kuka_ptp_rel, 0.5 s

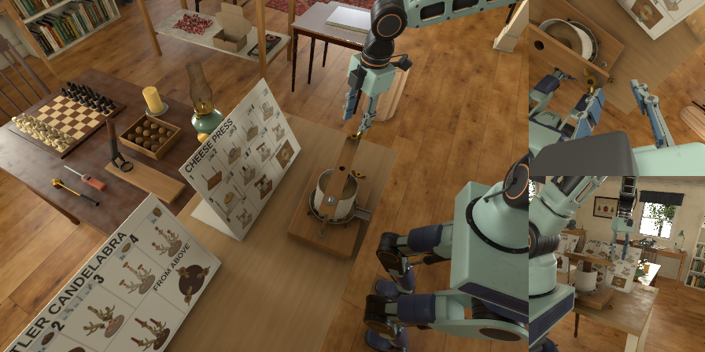R joints -94 -35 -96 112 -38 68 -36, 417 -153 255, 2 0 -100, 75 -66 1, 56. Torso joints 347. Base. Camera 392 502 833, 26 -53 -80, -92 -39 -3

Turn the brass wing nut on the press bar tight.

PTP_REL {A1 -4.55, A2 2.46, A3 0.48, A4 2.00, A5 2.12, A6 -1.69, A7 5.27}
GRIP(55.4)
